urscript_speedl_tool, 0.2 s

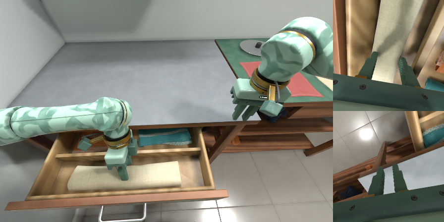R 227 326 235, 0 100 0, -99 0 13, 18. L -129 450 114, 1 93 -36, -4 36 93, 45. Base. Head -3 52. Camera 1157, 0 79 62, 100 0 0

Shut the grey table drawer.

speedl(in_tool([0.000, 0.000, 0.000, 0.00, 0.00, 0.00]), a=5) # right
rq_move(212) # right
speedl(in_tool([0.001, 0.002, -0.022, -0.06, 0.00, 0.00]), a=5) # left
rq_move(151) # left
set_base([0.000, 0.000, 0.00])
set_head([0.00, 0.00])
